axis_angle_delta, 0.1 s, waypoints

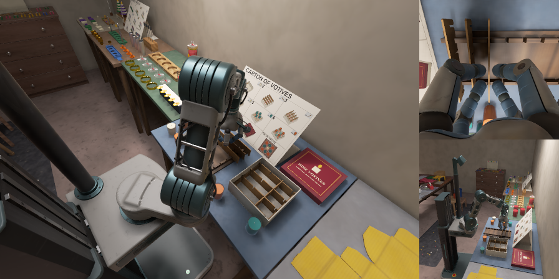R 469 17 90, 0 -1 -100, -63 77 0, 22, tips 0 -21 157, 21 0 158, 0 21 157, -20 0 157. Base. Camera 18 -337 694, 48 49 -73, 74 -67 4

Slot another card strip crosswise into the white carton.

position: 0.0 0.0 -2.7; rotation: 0.27 -0.43 -0.86 0.5; gripper: 2.3; thumb: 0.0 0.0 0.0; index: 0.0 0.0 0.0; middle: 0.0 0.0 0.0; ring: 0.0 0.0 0.0
base: 0.0 0.0 -0.1
